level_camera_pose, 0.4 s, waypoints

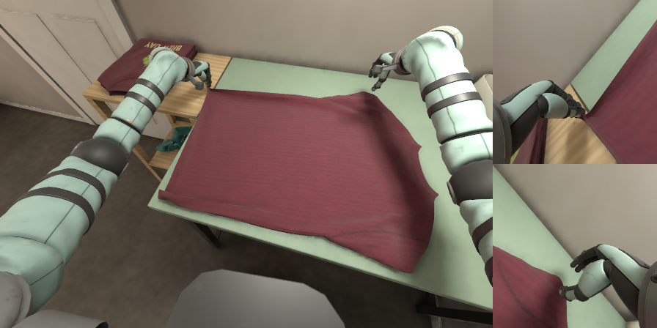R 378 390 536, 2 99 17, 16 -17 97, 40, tips 13 13 104, 18 66 105, 4 65 105. L -150 436 609, 10 97 24, -37 26 -89, 0, tips 10 -40 104, 18 -38 104, 3 -43 107. Base. Camera 478, -3 85 53, 100 3 0
R595598384502599517516483597040t500500500i500500500m500500500 L463609402510597524463526411000t500500500i500500500m500500500 B500500500

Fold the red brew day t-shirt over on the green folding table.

R595599386503599516517483597040i500500499 Lt507468482i496518489m501514492
